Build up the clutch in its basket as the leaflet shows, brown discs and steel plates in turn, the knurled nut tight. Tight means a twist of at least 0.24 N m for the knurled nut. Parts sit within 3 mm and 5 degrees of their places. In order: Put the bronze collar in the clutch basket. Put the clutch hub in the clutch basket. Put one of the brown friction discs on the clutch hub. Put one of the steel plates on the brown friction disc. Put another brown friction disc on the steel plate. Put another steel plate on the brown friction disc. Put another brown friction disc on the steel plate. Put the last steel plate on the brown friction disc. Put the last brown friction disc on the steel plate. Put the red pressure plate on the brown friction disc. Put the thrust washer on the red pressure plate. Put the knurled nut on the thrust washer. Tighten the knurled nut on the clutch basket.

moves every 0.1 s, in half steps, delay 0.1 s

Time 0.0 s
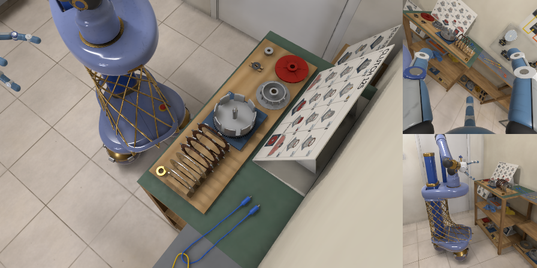C565 R373668385588534466465497406142t500418647i571541647m429541647e363603457

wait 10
R500498500t500506500i495497500m505497500
Rt500512500i490494500m510494500
Rt500511500i490494500m510494500
Rt500509499i491495499m509495499
Rt500506500i491495500m509495500
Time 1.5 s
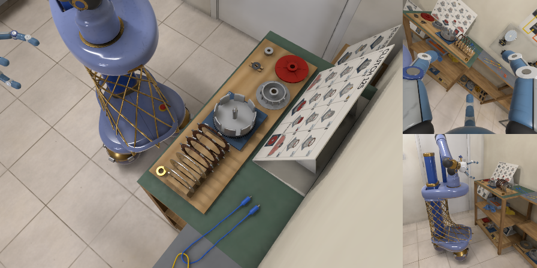C565 R373668385588534466465497406127t500429647i562536647m438536647e363603457

Rt500505500i490495500m510495500
Rt500506500i490494500m510494500
Rt500507500i490494500m510494500 B500501503
Rt500508500i490494500m510494500 B500506513
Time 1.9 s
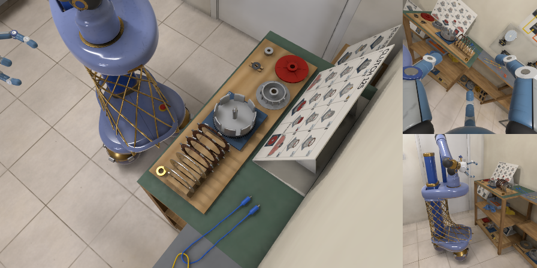C565 R373668385588534466465497406105t500436647i551529647m449530647e363603457

Rt500508500i490494499m510494499 B501514528
Rt500508500i490494495m510494495 B501522543
Rt500508500i490494491m510494491 B501528556
Rt500509500i489494487m511494487 B501531563
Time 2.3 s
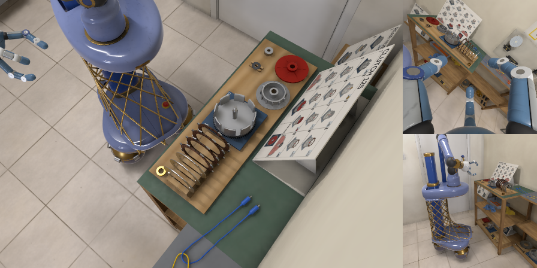C565 R385668386590534473473497404080t500446647i538522645m461522645e370603458

Rt500510497i490494490m510494490 B501532566
Rt500512492i496498494m504498494 B501531563
Rt500512488i497498498m503498498 B501527554
Rt500512489 B501522543
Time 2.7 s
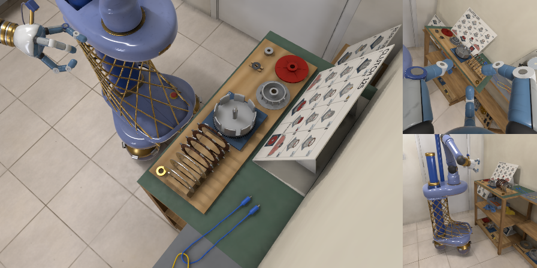C565 R417668395594534493494497400051t500461642i526515633m474515633e388603462

Rt500510495i495497498m505497498 B501515529
Rt500497502i499500500m501500500 B501506512
Rt500498500
Rt500500498
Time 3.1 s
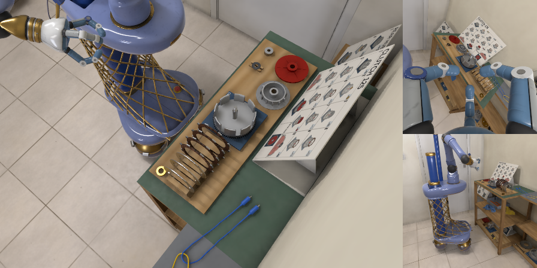C565 R427668399594534500501497400040t500470635i524514631m476514631e392603463

Rt500504497i499499500m501499500
Rt500509496i489493494m511493494
Rt500500499i501500500m499500500
Rt500499500
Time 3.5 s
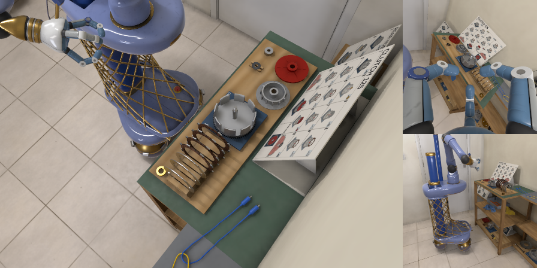C565 R427668399594534500501497400037t500471633i522513631m478513631e392603463

hold
hold
Ri501501501m499501501
hold
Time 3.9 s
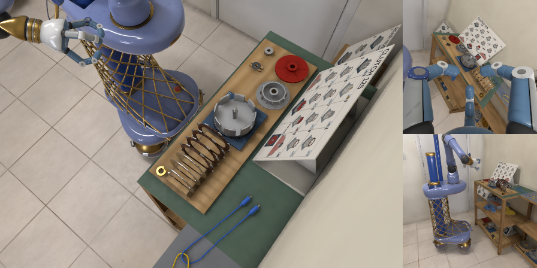C565 R427668399594534500501497400042t500471633i525514632m475514632e392603463

R500504498500500502500
R502514492497496505500t500501500
R505526485495494511500
R508542475494492517500e500508471
R509556467491488523500e503510458
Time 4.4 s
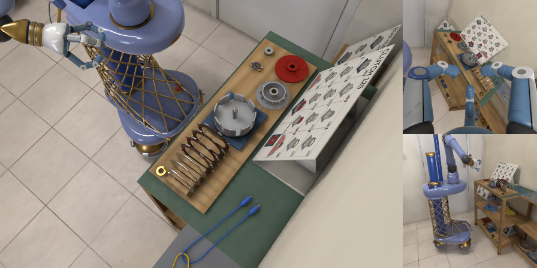C565 R428672397592539502505495400042t500471633i525515633m475515633e391605459

R511568459486484527500e503514449
R515578454483480531500e509516443
R516588448479476536500e519518437
R520596441477472540500e530520431
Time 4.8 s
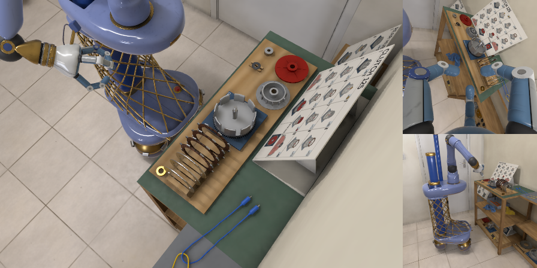C565 R430687389583555509518488402042t500471633i525515633m475515633e391608450

R523598435474470541500e541520429
R526596432470466542500e550520431
R530590431467462544500e562522436
R534584430466460541500e571522442
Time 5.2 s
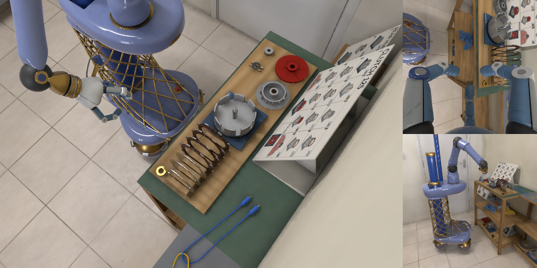C565 R434709375561578513546479414042t500471633i525515633m475515633e399614433

R538574431464460539500e575520449
R542562434465460535500e577518458
R542548440468462532500e573518467
R543536448471466526500e566516478
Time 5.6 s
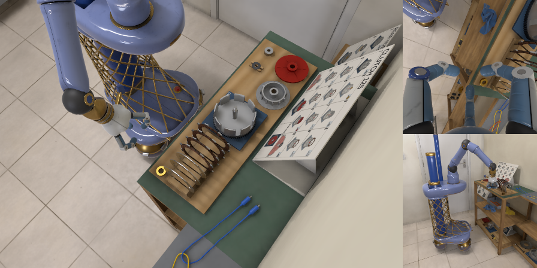C565 R442727360533594507576477439042t500471633i525515633m475515633e414620420

R538526459477472521500e556512486
R529516470482480514500e543508491
R519508480488488509500
R508504492493494505500
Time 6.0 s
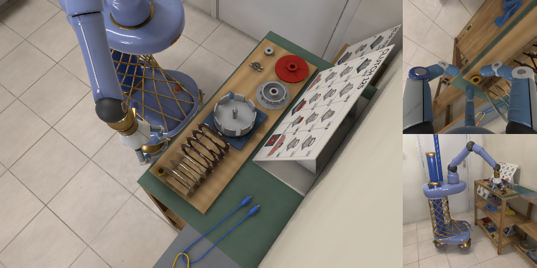C565 R450733349517598495591482462042t500471633i525515633m475515633e427623416

hold
R500498500
hold
hold
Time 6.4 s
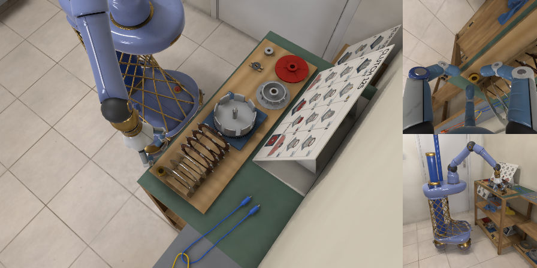C565 R450734349516598494592482464042t500471633i525515633m475515633e427623416

R505508495502500502500
R515520489501500504500
R520530482503500507500
R521532480503500507500
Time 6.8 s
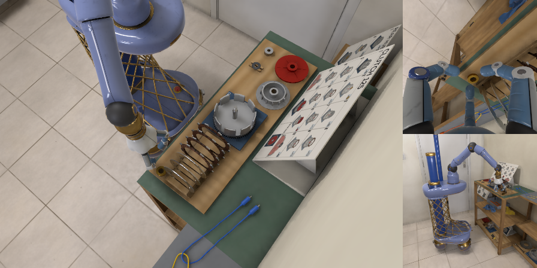C565 R452737347514599495592485464042t500471633i525515633m475515633e429625414

R518532484501500506500
R515528489
R510522494
R503516497
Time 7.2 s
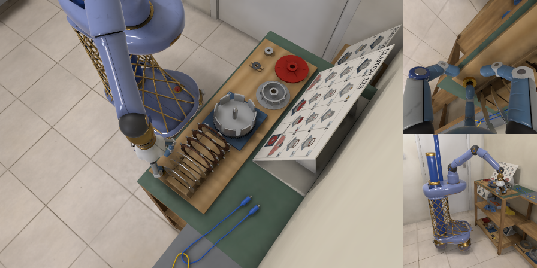C565 R456744344511599496593489464042t500471633i525515633m475515633e434632410

R500510500
R500508500
R498504502
R495500505
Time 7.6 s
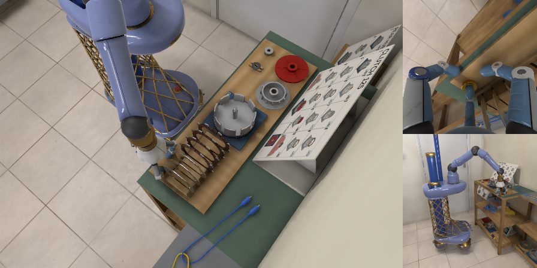C565 R456746344511599496593488464042t500471633i525515633m475515633e435634409

R493500511
R493500515
R490500516
R491500514
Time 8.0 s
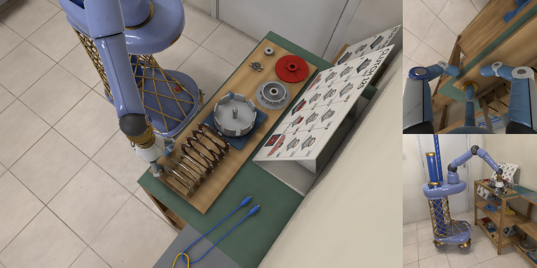C565 R454746347511599495592488464042t500471633i525515633m475515633e433632410

R493498511
R494498509502500500500
R497496505
R500494500
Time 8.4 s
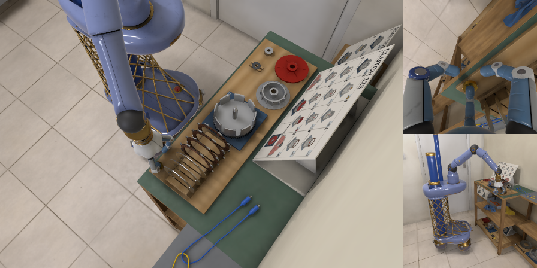C565 R453746349511599496592489464042t500471633i525515633m475515633e433630411

R501492496
R499490494
R501492486500502502500
R503496476501504504500
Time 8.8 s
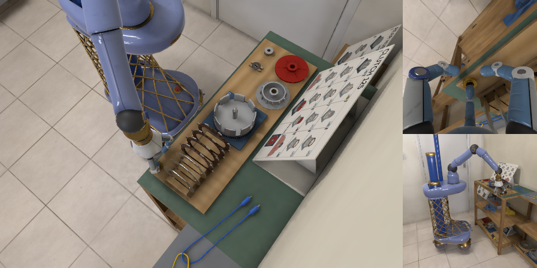C565 R453744347510599496592489464042t500471633i525515633m475515633e433630411

R506500473501504504500
R506500473501504504500
R502500480
hold
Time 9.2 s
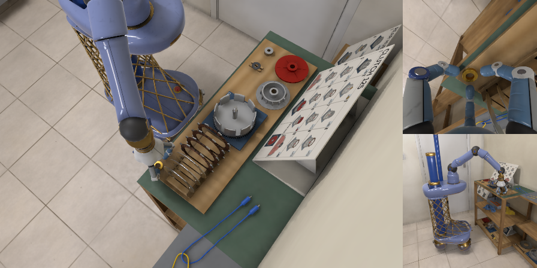C565 R454744342507600497592492461042t500471633i525515633m475515633e435634408

hold
hold
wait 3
R500508500
R500516498
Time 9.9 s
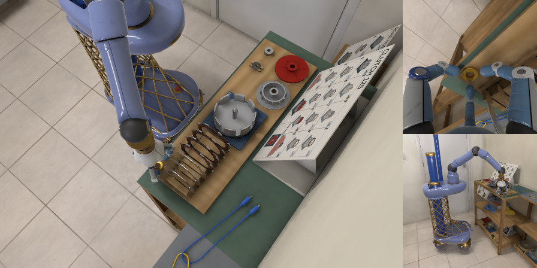C565 R454744341507600497592492461042t500471633i525515633m475515633e436635408

R500516498
R500514498
R500508500
R500504500
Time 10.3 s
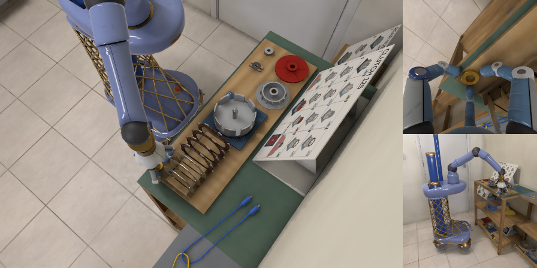C565 R454747341507600497592492461042t500471633i525515632m475515632e436637407

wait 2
Rt500505500i496498501m504497501
Ri491495501m508495501
Rt500505500m504498500
Rt500503500i496498500m504498500
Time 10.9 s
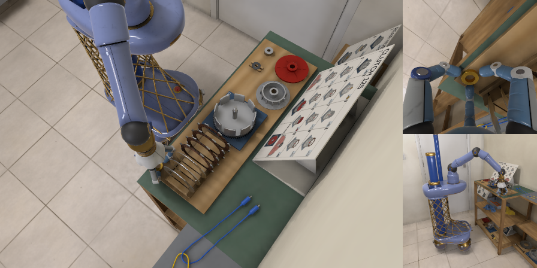C565 R454747341507600496592492461035t500475633i522513632m478513633e436637407

Rt500503500m501500500
Rt500499499i498499499m502499499
Rt500501498i494496497m506497497
Rt500504496i490494494m510494494
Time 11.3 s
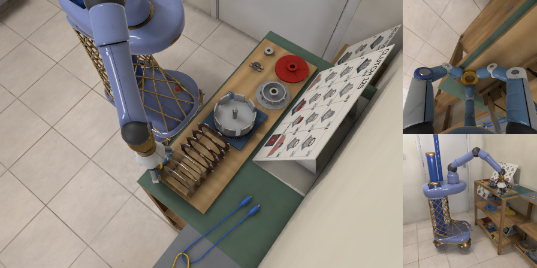C565 R454747341507600496592492461029t500477633i518511632m480511632e436637407

R498492502498500498500t500506496i489494494m510494494
R495472505498500491500t500506497
R499454514495502487500
R506442526493504484500i491496495
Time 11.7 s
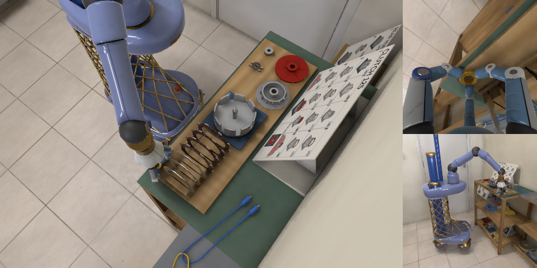C565 R454745341510599496591489461026t500477631i517508631m481510631e434635408

R517440543493506484500
R529444560493508486500
R539448570495510487500
R547450572497510487500
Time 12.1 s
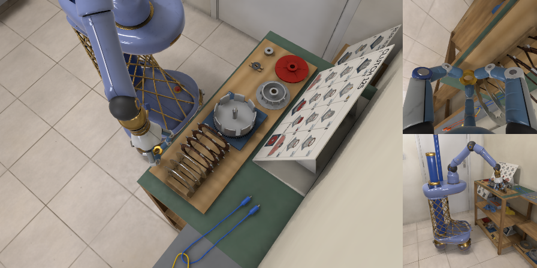C565 R459731352522597488587475457025t500478631i516508631m481510631e429617422

R554456570498510491500
R561462565501512496500
R571470559504512501500
R578480555507510506500
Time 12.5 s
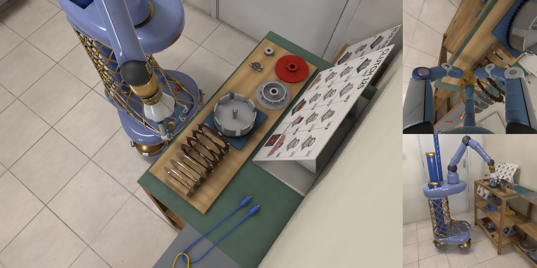C565 R470722366525595484582470451025t500478631i516508631m481510631e432609433

R583486552510510510500
R586490546509512512500
R590494537509512514500
R594498528509512514500
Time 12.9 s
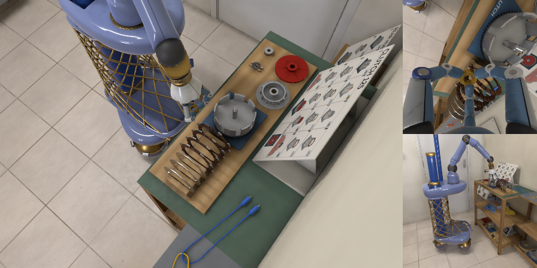C565 R490719379516598489578480441025t500478631i516508631m481510631e448608440

R595502513509512512500
R592506500510512510500
R577508493508510510500
R557508494505506507500
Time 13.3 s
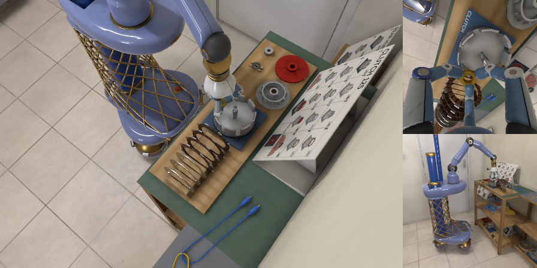C565 R508719381507600495575491434025t500478631i516508631m481510631e459615437

R535504498503504503500i491497495
hold
hold
hold
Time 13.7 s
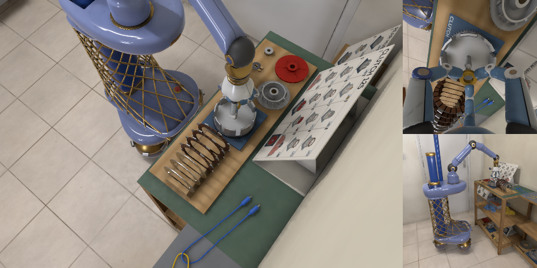C565 R517721381502600498572497431025t500478631i516508631m481510631e466621435

R500500500
hold
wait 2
R502508502502500502500
R503518503503500505500
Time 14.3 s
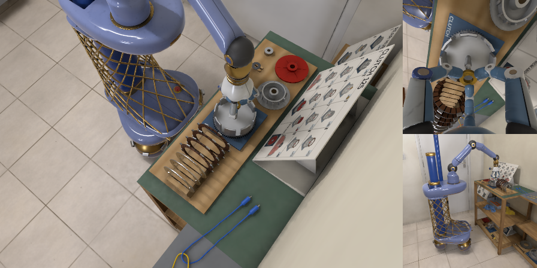C565 R517721381503600497573496431025t500478631i516508631m481510631e466620435

R502522500
R500524500
R500528502
R500536502
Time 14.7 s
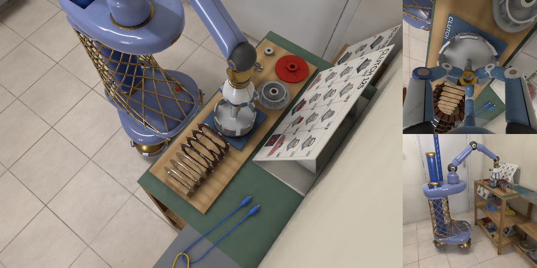C565 R517725381501600499573499431025t500478631i516508631m481510631e468623433

R500542500t500505498i490498495m509494495
R500542500
R500538500
R500528500
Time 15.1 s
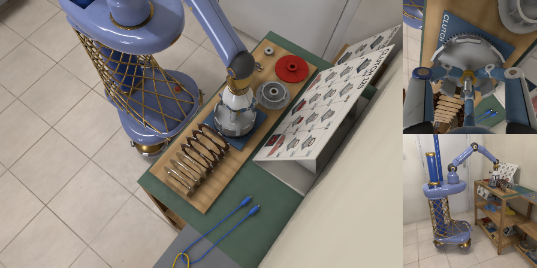C565 R517734381501600499573499431025t500477631i516509631m481509632e470627431

R500516500
hold
hold
R500498500t500504498i494498496m508496495
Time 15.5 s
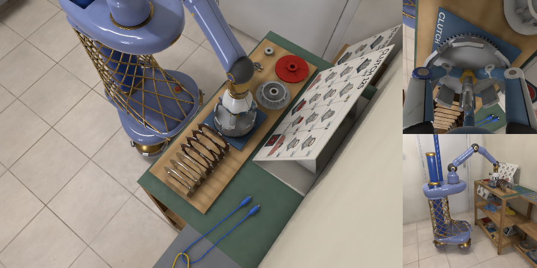C565 R517738381501600499573499431025t500477631i515509631m480509632e471629430

R500496500t500501500i498499499m503499499
Rt500499500i501500500m499500500
R500494500t500499500i501501500m499500500
R500476500t500498500i501501500m499501500
R500454500t500498500i502502500m498501500
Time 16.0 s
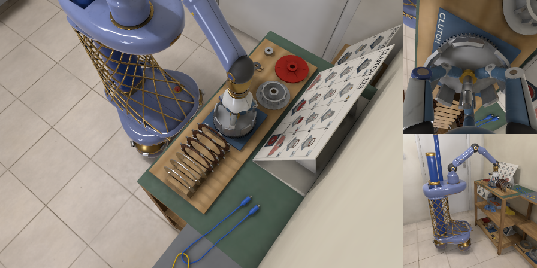C565 R517738381501600499573498431028t500476632i517509631m479510632e471628430

R500440500t500497500i504502500
R500434500t500499500i505503501m498502500
R500444500
R500460500i503502501m500502500
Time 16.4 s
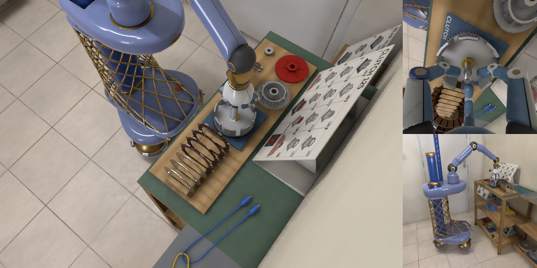C565 R517724381501600499573498431035t500474632i521512632m477511632e467622434

R500480500
R500494500
hold
Rt500500501
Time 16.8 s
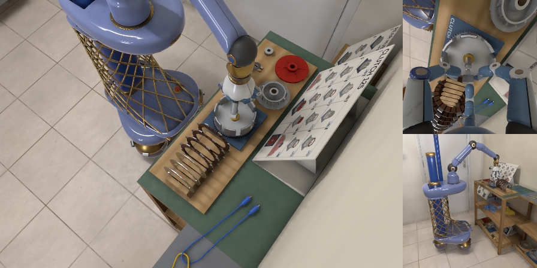C565 R517720381501600499573498431036t500474632i523513632m477513632e467621435

Rt500499501m500501501
Rt500493506i506503506m494504506
Rt500477514i521512514m479512514
Rt500461515i533519515m467519515
Rt500454508i538522509m463522509
Ri526515502m474515502
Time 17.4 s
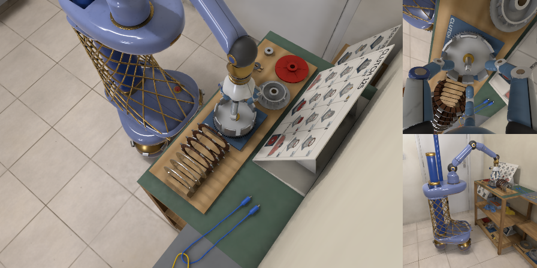C565 R517720381501600499573498431079t500452646i541523646m459524646e467621435

Rt500482498i518510498m483510498
Rt500494498i508505498
hold
R502496502t500505499i499499499m501499499
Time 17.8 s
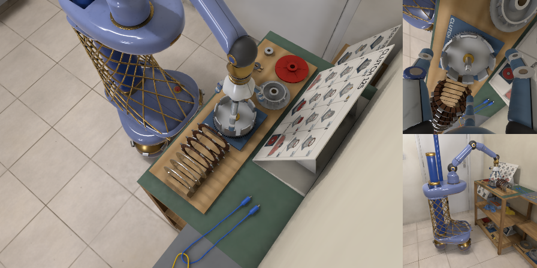C565 R517720381501600499573499431142t500419647i570540647m430541647e467621435

R512482509500502500500t500511500i493496500m507496500
R527472518500504500500t500514500i490494499m509495499
R546484533502506500500t500510500i491495499m509495499
R562504543502510500500t500507500i491495500m509495500
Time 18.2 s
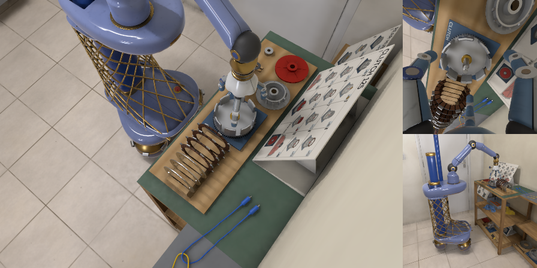C565 R521716384501600499571498430126t500431647i562536647m438536647e469621437

R569514547500512500500t500504500i490494500m510494500
R569514548500510500500t500504500i490494500m510494500
R569512548500510500500t500505500i496498500m503498500
R567516546500510500500t500507500i497498500m504498500
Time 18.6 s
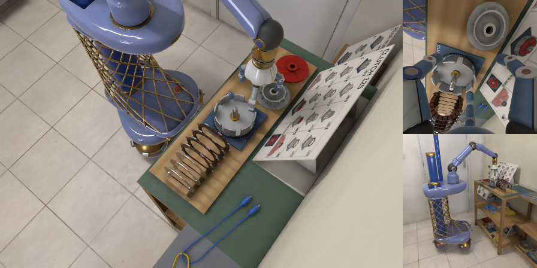C565 R536719395500600500565500424104t500437647i551529647m449529647e478626441

R562524545500508500500t500499500i494497500m505497500
R553532539500508500500t500510500i478488498m521487498
R535538524t500501500i499500500m501500500
R518538512t500503500i505503500
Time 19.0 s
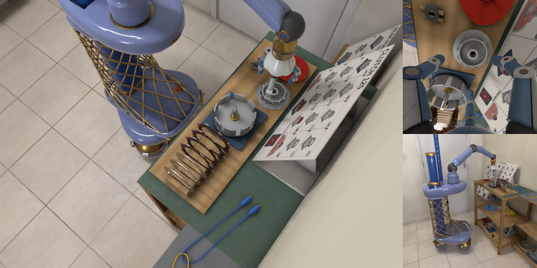C565 R548724403499600500560501420091t500441647i544525646m456526647e485632443

R507524506m490506500
hold
hold
hold
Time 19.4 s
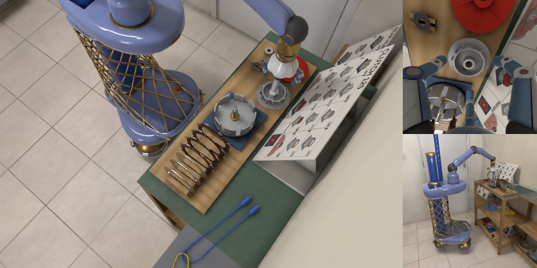C565 R551729405499600500560500420096t500444647i548528647m452528646e487635443

hold
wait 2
R498516500
R496534501
R498542502500498500500
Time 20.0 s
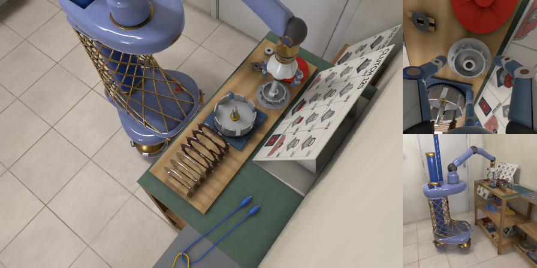C565 R550733405500600500560500420096t500444647i548528646m452528646e488636443

R498542502
R498536500
R500526500
R500514500
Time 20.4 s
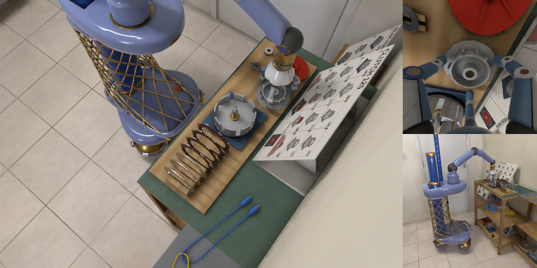C565 R550741405499600500560501420096t500444647i548528646m452528646e489639442

hold
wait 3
Rt500503499i498498500m503498500
Rt500508499i493495500m508495500
Rt500512500i490494500m511494500
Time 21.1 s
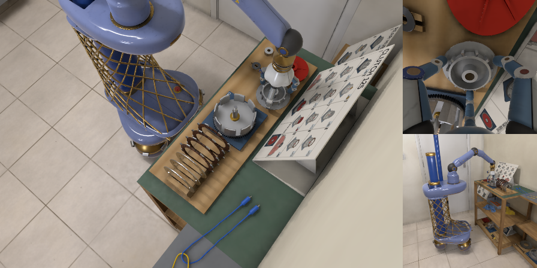C565 R550741405500600500560500420090t500447646i546527646m454526646e490640442

Rt500511500i489494500m510494500
Rt500504500i494497500m506497500
Rt500515497i481489495m520489495
Rt500528491i466480486m535480486
Rt500534489i460477481m540477481
R500494500t500530490i463479484m536479483
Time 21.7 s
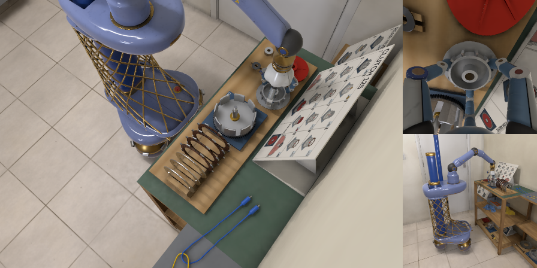C565 R550742405499600500560500420071t500456646i538522646m463522646e490640442

R500474500t500526492i467481487m533480486
R500448500t500524493i469482488m530481488
R498428502t500522494i471483490m528482489
R496418499t500521495i472484491m527483491
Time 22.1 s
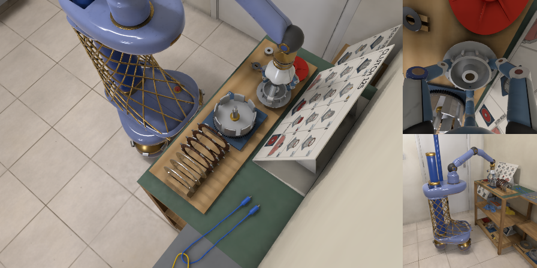C565 R550736405500600500561500420071t500457646i538522646m463522646e488637442

R486418489i473485491
R470426477t500520495i474485491m526484491
R447450463i474485492
R429472451i475485492m525484491
